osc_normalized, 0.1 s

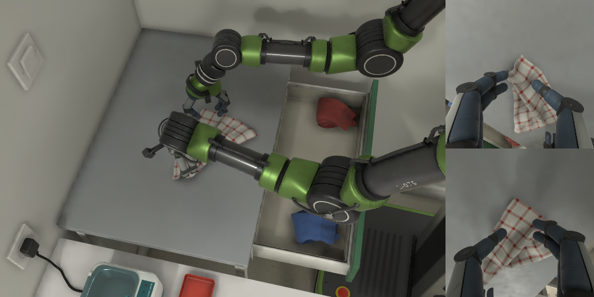R 636 -81 190, -1 0 -100, -84 -54 1, 42, tips 0 -30 145, 12 29 147, -12 29 147. L 651 88 199, -2 1 -100, 71 -70 -2, 38, tips 0 28 145, 12 -27 147, -12 -27 147. Base. Camera 304 627 1277, 20 -48 -85, -96 -28 -7

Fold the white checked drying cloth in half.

[0.007, -0.002, -0.045, 0.000, 0.000, 0.000, 0.33, 0.000, 0.000, 0.000, 0.000, 0.000, 0.000, 0.000, 0.000, 0.000, 0.007, -0.009, -0.038, 0.014, 0.021, 0.087, 0.39, 0.000, 0.000, 0.000, 0.000, 0.000, 0.000, 0.000, 0.000, 0.000, 0.000, 0.000, 0.000]
